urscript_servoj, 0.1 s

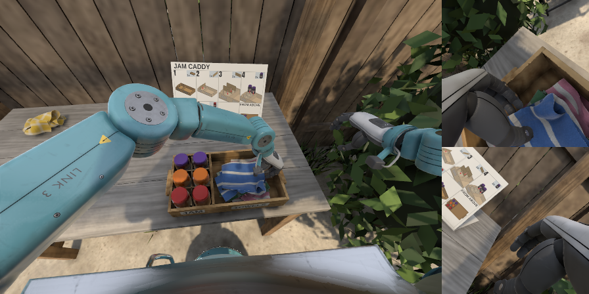R joints 24 107 -47 136 5 -33 97, 418 -392 1023, 34 0 -94, 94 1 34, 51, tips 15 14 125, 21 80 125, 4 79 125. L joints 92 -22 -125 59 -67 38 164, 390 -180 864, -1 25 -97, -3 97 25, 31, tips 15 -24 124, 21 -70 126, 4 -70 125. Torso joints 346. Base. Camera 129 -6 1394, 60 -5 -80, -8 -100 0
servoj([0.4192, 1.8709, -0.8227, 2.3772, 0.0959, -0.5699, 1.6901]) # right
rq_move(121) # right
set_thumb([0.015, 0.014, 0.125]) # right
set_index([0.021, 0.080, 0.125]) # right
set_middle([0.004, 0.079, 0.125]) # right
servoj([1.6062, -0.3866, -2.1826, 1.0218, -1.1673, 0.6660, 2.8678]) # left
rq_move(174) # left
set_thumb([0.015, -0.024, 0.124]) # left
set_index([0.021, -0.070, 0.126]) # left
set_middle([0.004, -0.070, 0.125]) # left
set_torso([0.346])
set_base([0.000, 0.000, 0.0000])

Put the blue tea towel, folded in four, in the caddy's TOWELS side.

set_index([0.020, 0.080, 0.125]) # right
set_middle([0.004, 0.080, 0.125]) # right
servoj([1.6293, -0.3190, -2.1030, 1.1164, -1.2661, 0.6709, 2.9443]) # left
rq_move(175) # left
set_index([0.021, -0.069, 0.126]) # left
set_middle([0.004, -0.069, 0.125]) # left
set_base([0.000, 0.000, 0.0001])
